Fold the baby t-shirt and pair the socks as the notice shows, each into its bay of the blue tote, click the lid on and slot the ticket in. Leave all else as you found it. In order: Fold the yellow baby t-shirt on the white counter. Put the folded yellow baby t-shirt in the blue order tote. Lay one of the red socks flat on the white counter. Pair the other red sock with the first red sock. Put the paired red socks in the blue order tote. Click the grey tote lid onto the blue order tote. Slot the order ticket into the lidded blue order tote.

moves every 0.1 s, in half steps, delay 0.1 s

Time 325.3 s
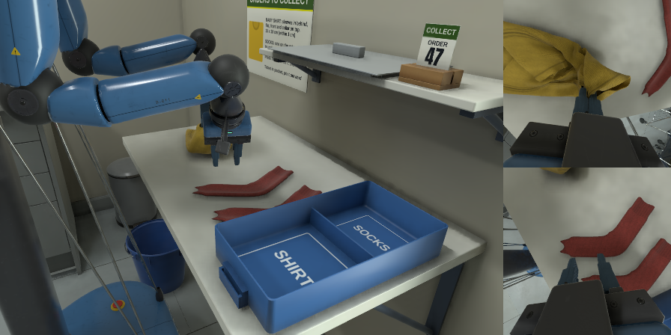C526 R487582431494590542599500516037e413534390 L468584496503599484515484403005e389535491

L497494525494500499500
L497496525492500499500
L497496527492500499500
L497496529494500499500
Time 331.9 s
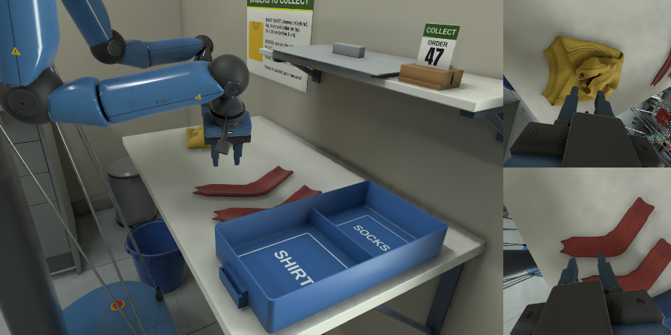C526 R487582431494591542599500516037e413534390 L463588536507590457514457411036e400530509

L506474495512498503504
L506476495512500503500
L507476493514500502504
L507474491514500502500
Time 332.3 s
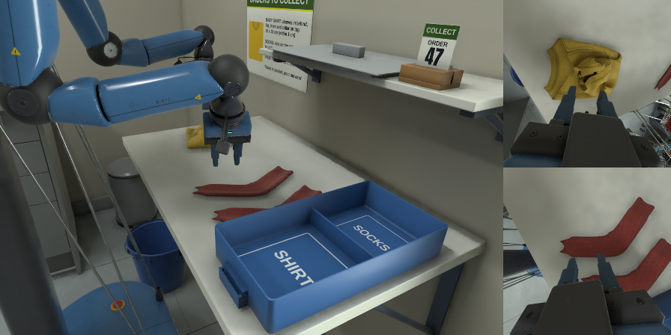C526 R487582431494591542599500516037e413534390 L464582535505594467515467407044e398531506

L507476489512500503500
L505486493
hold
L500498500500500500500
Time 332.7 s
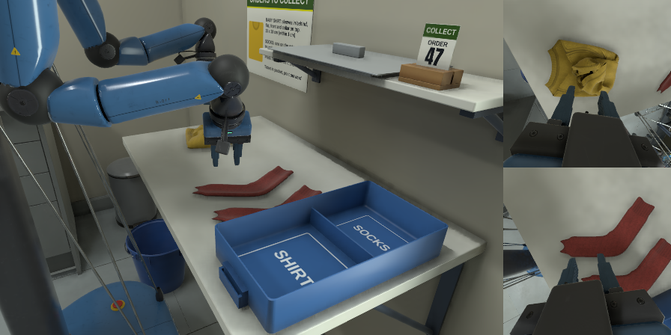C526 R487582431494590542599500516037e413534390 L466578533504596474516474405044e398532504

hold
L500500500
L500502498500502500500
L499504494504508500500
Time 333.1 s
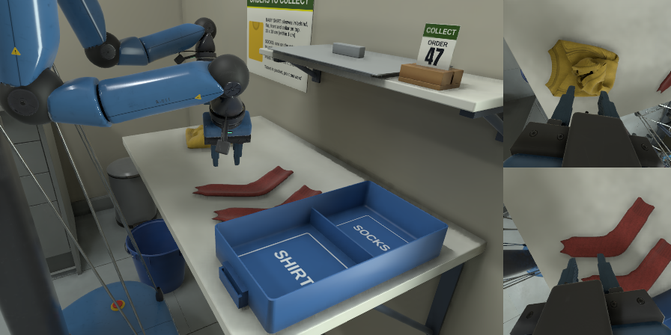C526 R487582431494591542599500516037e413534390 L466578533504596474516474405044e398532503

L497506490508516499496
L495508489508522499500
L494512487510526499492
L496514486512528499500
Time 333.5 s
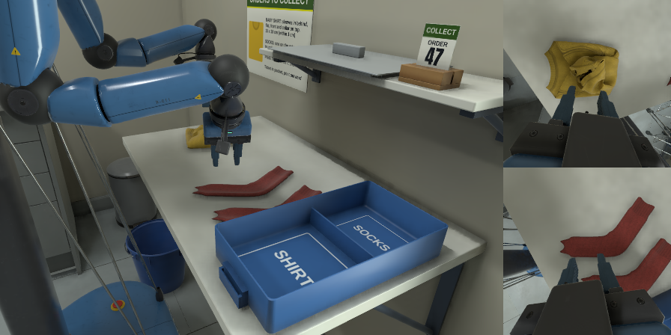C526 R487582431494591542599500516037e413534390 L465580531502598479503479402036e397532502

L496514484512530499497
L496516486512532497500
L497518488512532497496
L495520489514534498500
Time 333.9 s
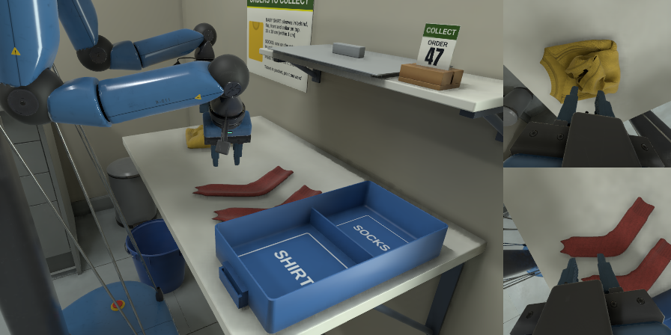C526 R487582431494591542599500516037e413534390 L464584528500599488479488403028e395533498

L495520491514534498497
L499520494514532498500
L500522496512528499500
L500522498506518499500
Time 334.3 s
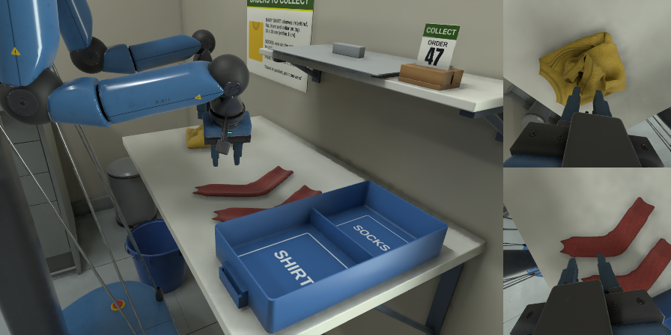C526 R487582431494591542599500516037e413534390 L464588527499600499456498410026e392534495

L500522500
L500522500
L498522500
L498522500
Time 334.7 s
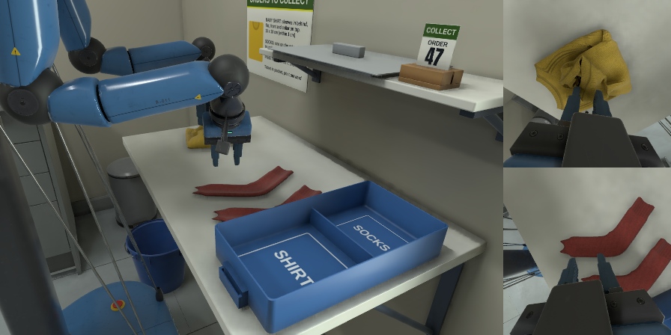C526 R487582431494591542599500516037e413534390 L464593526499600500451500413026e391534495

L500520500
L500516500
L500514500
L500510500
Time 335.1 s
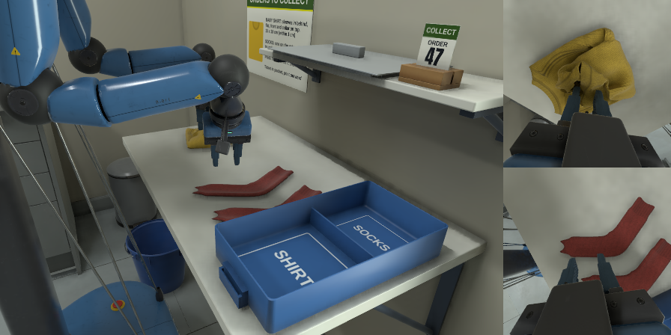C526 R487582431494590542599500516037e413534390 L463598526499600500451500413026e391534495

hold
hold
hold
L500496500490498503500
L500494500481496508500
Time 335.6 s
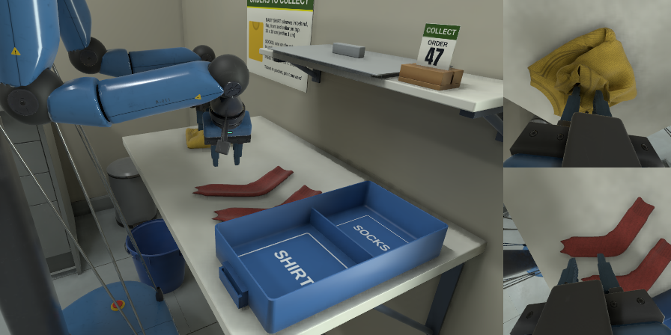C526 R487582431494591542599500516037e413534390 L464598526499600500451500413026e391534495

L502494500475494511500
L502496500475494511503
L500496500475494511500
L500496500475496511500
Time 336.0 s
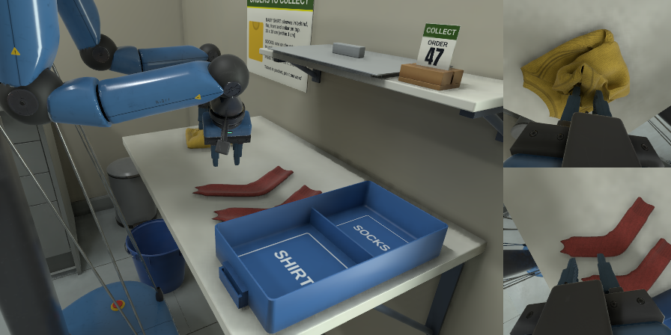C526 R487582431494590542599500516037e413534390 L464597526493598484456482412026e398532499

L500496500475496511500
L500498500477494511500
L502498500477494511500
L502498500475494511500
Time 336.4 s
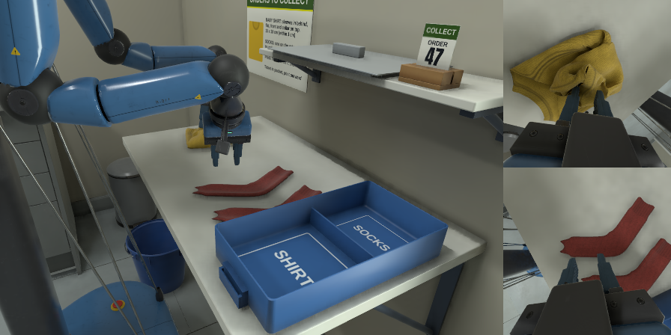C526 R487582431494590542599500516037e413534390 L464597526485593465461462416029e405529506

L502500500475494513500
L500500502479496510500
L500500502487498506500
L500502500
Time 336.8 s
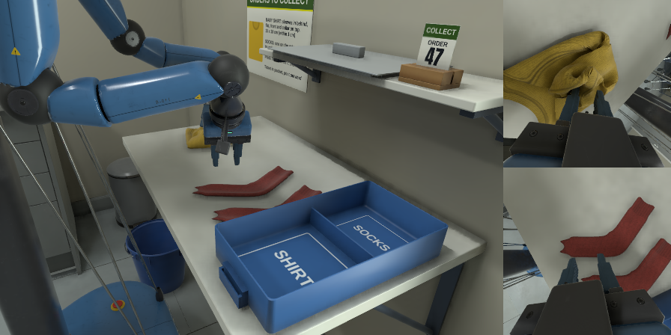C526 R487582431494591542599500516037e413534390 L464597527479583449468445423029e413524514

L500504502
L500506500
hold
L500502498
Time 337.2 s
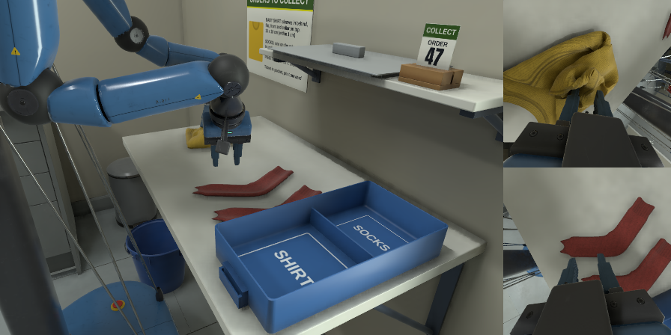C526 R487582431494590542599500516037e413534390 L464598527479582447469443424029e415522515

L498502496
L497500494
L497500492
L497500490
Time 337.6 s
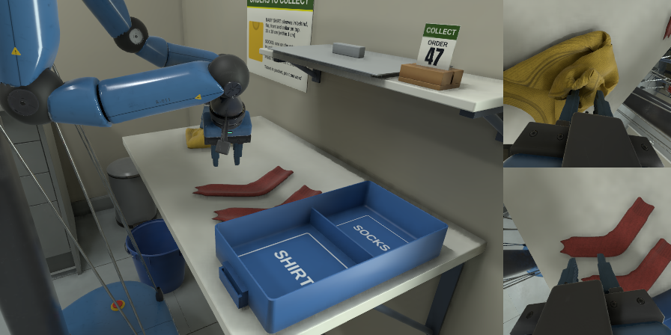C526 R487583431494591542599500516037e413534390 L464598526479582447469443424029e415523515

L495500489
L495500489
L497500492
L500498496
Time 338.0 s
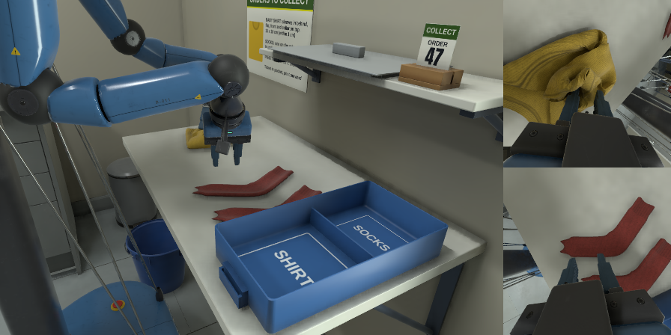C526 R487582431494590542599500516037e413534390 L463599524479582447469443424029e413524513

hold
hold
L498502498
L498504496
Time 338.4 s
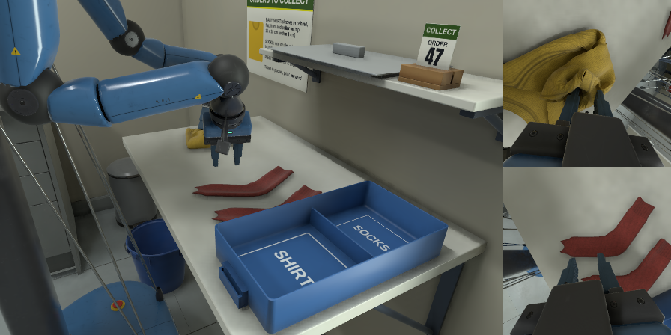C526 R487582431494591542599500516037e413534390 L463598523479582447469443424029e412525512

L497506494
L497504494500500500495
L497504494
L497504494
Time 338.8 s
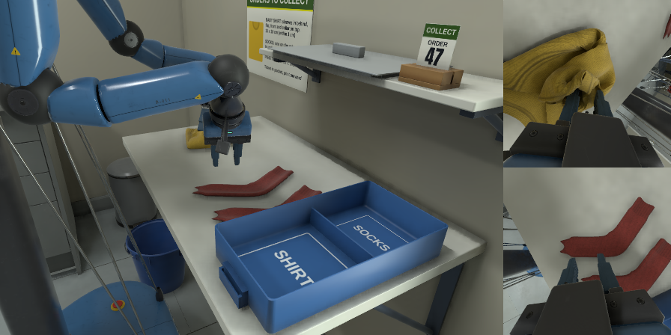C526 R487582431494591542599500516037e413534390 L463599522479582447469443424029e412525512

hold
hold
L500500500500500500494
hold
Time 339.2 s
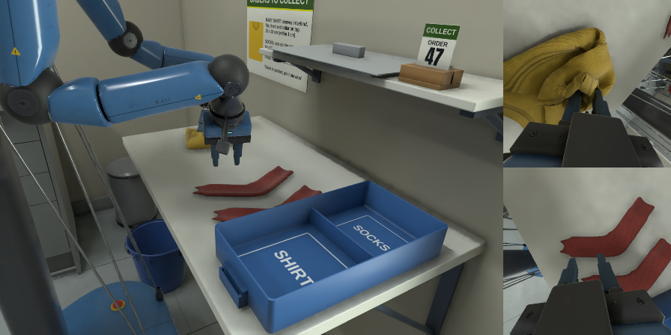C526 R487582431494590542599500516037e413534390 L462600522479582447469443424024e412525511

hold
L500500500
L500500500500500500494
hold
hold
